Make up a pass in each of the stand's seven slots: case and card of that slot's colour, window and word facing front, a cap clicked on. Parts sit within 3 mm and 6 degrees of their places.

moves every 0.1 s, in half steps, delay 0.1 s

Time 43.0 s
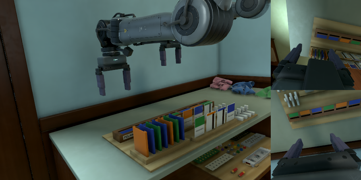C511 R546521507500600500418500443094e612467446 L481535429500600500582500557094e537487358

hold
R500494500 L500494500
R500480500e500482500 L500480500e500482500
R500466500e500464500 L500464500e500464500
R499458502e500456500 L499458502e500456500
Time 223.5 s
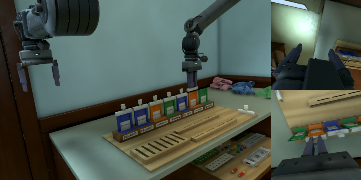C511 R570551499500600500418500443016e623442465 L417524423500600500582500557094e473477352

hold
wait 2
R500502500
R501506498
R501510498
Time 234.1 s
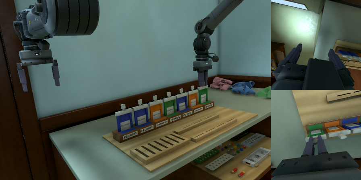C511 R587553511500600500418500443016e626440465 L417524423500600500582500557094e473477352

hold
hold
R500506500
R500512500
R500510500
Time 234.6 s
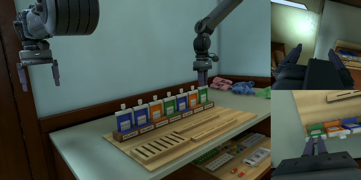C511 R587553511500600500418500443016e625440465 L417524423500600500582500557094e473477352

R500506500500500500515
R500504500500500500512
hold
hold
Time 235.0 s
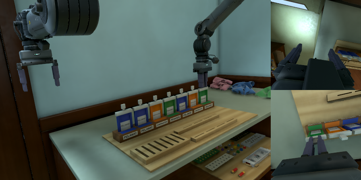C511 R587555510500600500418500442018e624441465 L417524423500600500582500557094e473477352

hold
hold
hold
hold
R502482501
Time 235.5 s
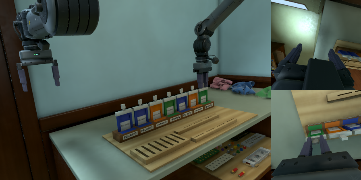C511 R587555510500600500418500443028e624441465 L417524423500600500582500557094e473477352

R500462500
R503438500
R505422494500500500540
R513416482500500500540
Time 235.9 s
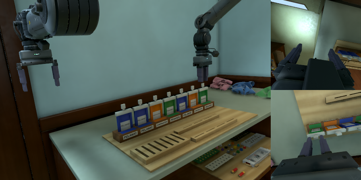C511 R587545510500600501418500443028e629437465 L417524423500600500582500557094e473477352

R524422465498500499540
R537440447498500499540
R546462434499500502540
R551482425499500502538
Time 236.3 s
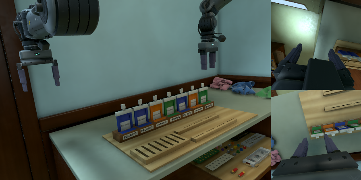C511 R593529502500600501418501443063e642425462 L417524424500600500582500557094e473477352

R551492425
R542496438
R530498455
R518500473
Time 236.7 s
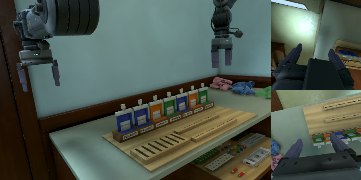C511 R604527487500600501418500443094e654414456 L417524423500600500582500557094e473477352

R510502485
hold
hold
hold
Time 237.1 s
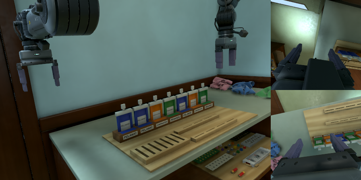C511 R606527484500600500418500443094e656411454 L417524423500600500582500557094e473477352

hold
hold
hold
hold
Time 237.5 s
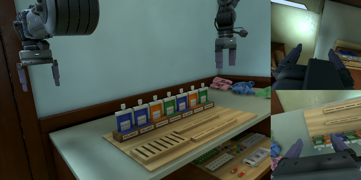C511 R605527484500600500418500443094e656412454 L417524423500600500582500557094e473477352

hold
hold
hold
hold
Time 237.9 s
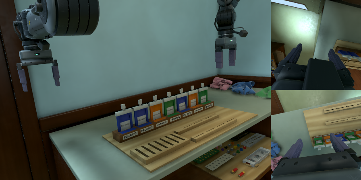C511 R605527484500600500418500443094e656412454 L417524423500600500582500557094e473477352

done
